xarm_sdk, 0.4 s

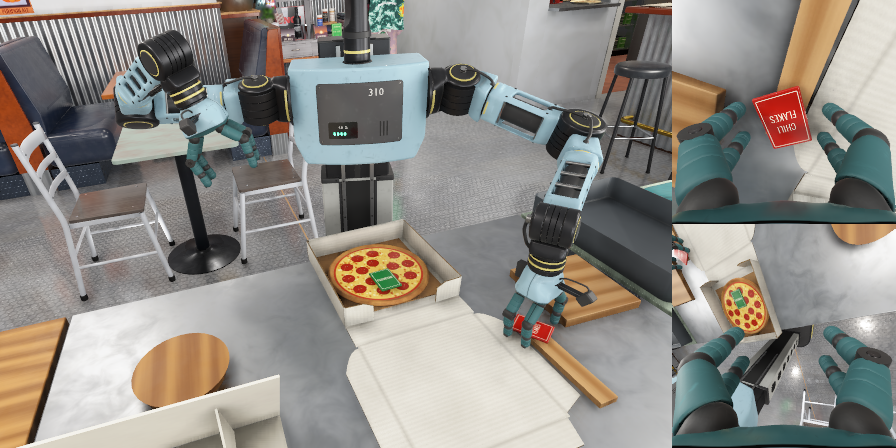R 326 -266 311, 0 34 -94, 0 -94 -34, 82, tips 18 -49 131, 19 49 131, -19 49 131, -19 -49 131. L 491 297 23, 0 0 -100, 57 -82 0, 79, tips 19 48 131, 19 -48 131, -19 -47 131, -19 47 131. Base. Camera 1112 -65 622, -87 0 -50, 2 100 -5
right.set_servo_cartesian([326.4, -265.5, 311.2, -160.1, -0.2, 0.2])
right.set_gripper_position(626)
right.move_thumb(18.5, -49.1, 130.9)
right.move_index(18.6, 49.3, 131.3)
right.move_middle(-18.6, 49.0, 131.0)
right.move_ring(-18.6, -48.9, 130.8)
left.set_servo_cartesian([491.4, 297.2, 23.1, -179.7, 0.0, 35.0])
left.set_gripper_position(602)
left.move_thumb(18.6, 47.5, 130.8)
left.move_index(18.6, -47.7, 131.3)
left.move_middle(-18.6, -47.4, 130.8)
left.move_ring(-18.6, 47.4, 131.0)
base.move(0.0, 0.0, 0.0)

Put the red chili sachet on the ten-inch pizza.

right.set_gripper_position(623)
right.move_thumb(18.5, -48.9, 130.9)
right.move_index(18.6, 49.7, 130.6)
right.move_middle(-18.6, 48.7, 131.1)
right.move_ring(-18.6, -48.6, 130.9)
left.set_servo_cartesian([491.6, 296.5, 19.8, -179.7, 0.0, 34.5])
left.set_gripper_position(565)
left.move_thumb(18.6, 41.1, 130.8)
left.move_index(18.6, -42.4, 131.3)
left.move_middle(-18.6, -41.1, 130.8)
left.move_ring(-18.6, 41.6, 131.0)
base.move(0.0, -0.1, 0.0)
